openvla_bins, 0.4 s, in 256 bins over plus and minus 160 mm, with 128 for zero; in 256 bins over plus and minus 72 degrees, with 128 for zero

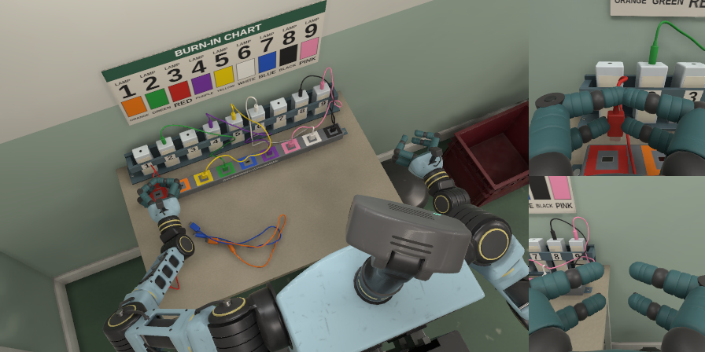R 387 -112 1305, -37 -81 46, 93 -35 14, 21, tips 19 -19 109, 19 19 109, -19 19 109, -19 -19 109. L -307 5 1337, -36 -85 37, 93 -34 14, 0, tips 19 10 105, 19 1 108, -19 -14 110, -19 12 110. Base. Camera 2125, -1 -41 -91

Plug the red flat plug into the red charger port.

128 128 128 128 128 128 48 128 128 128 128 128 128 128 128 128 128 128 128 121 136 146 103 138 124 0 128 128 128 128 128 128 128 128 128 128 128 128 128 128 128
